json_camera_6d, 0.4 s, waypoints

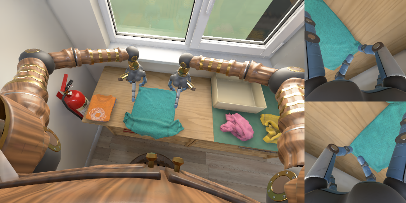R 179 -85 975, -1 47 88, -98 -16 7, 29, tips 0 -25 179, 145 0 158, 0 24 179, -142 0 161. L -109 -127 997, 1 47 88, -99 -12 8, 27, tips 0 25 178, 141 0 162, 0 -22 178, -146 0 157. Base. Camera 1786, 0 -47 -88
{"right": {"position": [0.179, -0.085, 0.975], "rotation": [-0.176, 0.867, -0.467, -0.984, -0.161, 0.072], "gripper": 0.029, "thumb": [0.000, -0.025, 0.179], "index": [0.145, 0.000, 0.158], "middle": [0.000, 0.024, 0.179], "ring": [-0.142, 0.000, 0.161]}, "left": {"position": [-0.109, -0.127, 0.997], "rotation": [-0.139, 0.873, -0.467, -0.990, -0.117, 0.076], "gripper": 0.027, "thumb": [0.000, 0.025, 0.178], "index": [0.141, 0.000, 0.162], "middle": [0.000, -0.022, 0.178], "ring": [-0.146, 0.000, 0.157]}, "base": [0.000, 0.000, 0.000]}

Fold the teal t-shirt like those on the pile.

{"right": {"position": [0.173, -0.120, 0.995], "rotation": [-0.167, 0.870, -0.464, -0.986, -0.146, 0.081], "gripper": 0.030, "thumb": [0.000, -0.025, 0.179], "index": [0.146, 0.000, 0.158], "middle": [0.000, 0.025, 0.179], "ring": [-0.146, 0.000, 0.158]}, "left": {"position": [-0.093, -0.159, 1.015], "rotation": [-0.162, 0.870, -0.465, -0.987, -0.144, 0.073], "gripper": 0.030, "thumb": [0.000, 0.026, 0.179], "index": [0.142, 0.000, 0.160], "middle": [0.000, -0.024, 0.179], "ring": [-0.146, 0.000, 0.157]}, "base": [0.000, 0.000, 0.000]}
